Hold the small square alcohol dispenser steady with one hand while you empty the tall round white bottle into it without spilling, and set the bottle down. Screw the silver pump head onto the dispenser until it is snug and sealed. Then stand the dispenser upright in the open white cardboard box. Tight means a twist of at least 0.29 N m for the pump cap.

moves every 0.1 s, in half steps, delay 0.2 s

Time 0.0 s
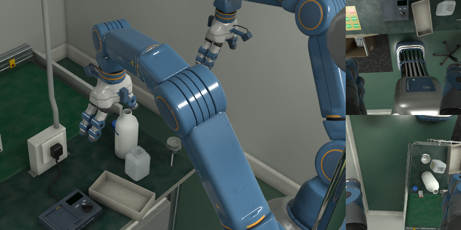C541 R552723580500600500435500424115t500428616i515570617m485570617e597652519 L481714492500600500565500576115t500572616i515429617m485429617e519645426

hold
R500502500 L500502500
R501510499e500512500 L500510500e500512500
R501522499e501524499 L501522499e500524500
R500532500e500534500 L501532499e501534499
R500538500e500538500 L500540500e500538500
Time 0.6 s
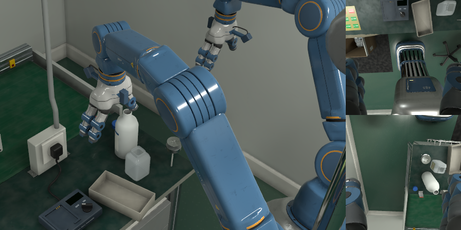C541 R552726579500600500435500424115t500428616i515570617m485570617e597655519 L482717492500600500565500576115t500572616i515429617m485429617e519648426

R501548499e499542501 L500548500e499542501
R501550499e499542501 L501550499e499542501
R500544500e500542500 L501544499e500540500
R500540500e500540500 L500540500e500540500
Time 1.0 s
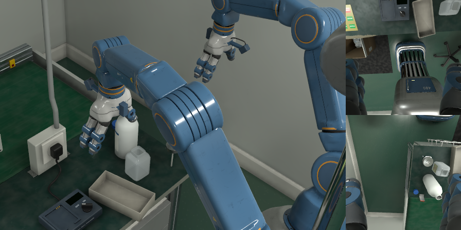C541 R552736579500600500435500424115t500428616i515570617m485570617e597664519 L482727492500600500565500576115t500572616i515429617m485429617e519656426

R501536499e500540500 L500536500e500540500
R501538499e500540500 L501538499e500540500
R500540500e500540500 L501540499e500540500
R500538500e500540500 L500538500e500540500
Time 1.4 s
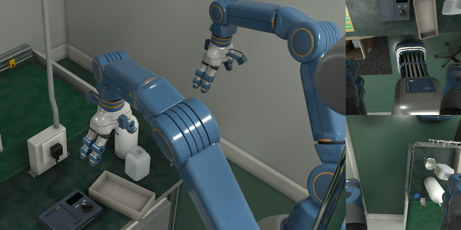C541 R552745579500600500435500424115t500428616i515570617m485570617e597672519 L481736492500600500565500576115t500572616i515429617m485429617e519665426

R500538500e500540500 L500538500e500540500
R501538499e500540500 L501538499e500540500
R501538499e500540500 L501538499e500540500
R500538500e500540500 L501538499e500540500
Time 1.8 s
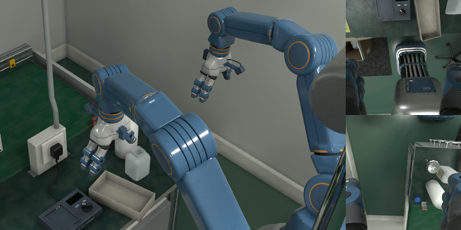C541 R552754580500600500435500424115t500428616i515570617m485570617e597681519 L481745492500600500565500576115t500572616i515429617m485429617e519674426

R500538500e500540500 L500538500e500540500
R501540499e500540500 L500540500e500540500
R501540499e500540500 L500540500e500540500
R500540500e500540500 L501540499e500540500
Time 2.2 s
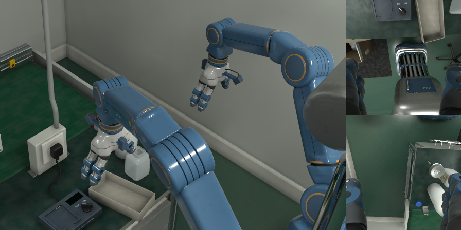C541 R552763579500600500435500424115t500428616i515570617m485570617e597690519 L481754492500600500565500576115t500572616i515429617m485429617e519683426

R500538500e500540500 L501540499e500540500
R500536500e500540500 L500536500e500540500
R501528499e501538499 L500528500e501538499
R501518499e501528499 L501518499e501530499
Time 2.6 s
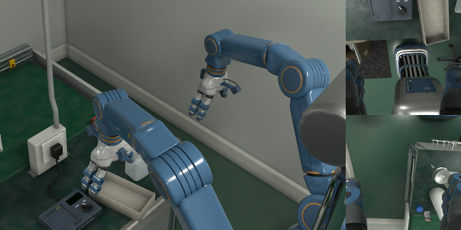C541 R552770580500600500435500424115t500428616i515570617m485570617e597697519 L482762492500600500565500576115t500572616i515429617m485429617e519690426

R500508500
L500500500
hold
hold
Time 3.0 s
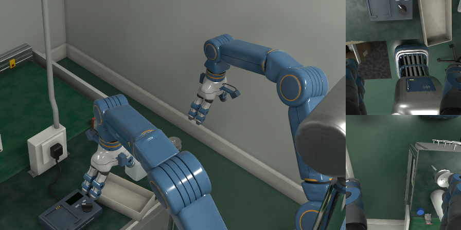C541 R552774580500600500435500424115t500428616i515570617m485570617e597703519 L482764492500600500565500576115t500572616i515429617m485429617e519696426

hold
R496500499494506500500t500501500i500498500m500498500 L503504503504504501500t500499500i500502500m500502500
R489498500489514503500t500505500i500495500m500495500 L504504510510510504500t500492500i500508500m500508500
R482498502482520504500 L504506516514516506500t500489500i500510500m500510500
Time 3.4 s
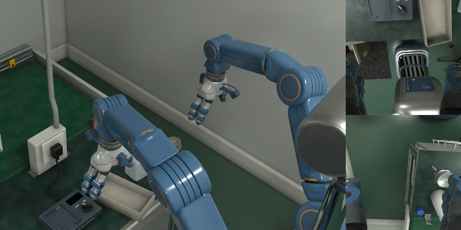C541 R551774579500600498433499425115t500429616i515570618m485570618e596703519 L482765493500600501566499575115t500572616i515430617m485430617e519695426

R476498502477526506500t500504500i500496500m500496500 L506508517518520507500t500495502i500504501m500504501
R472500503473532507500t500504500i500496500m500496500 L507510521523524508500t500500499i500500499m500500499
R467502502468536507500t500502500i500499500m500499500 L509512525527528510500t500497499i500503499m500503499
R467504502466538506500t500509502i500493501m500493501 L511514531528528511500t500498499i500503499m500503499
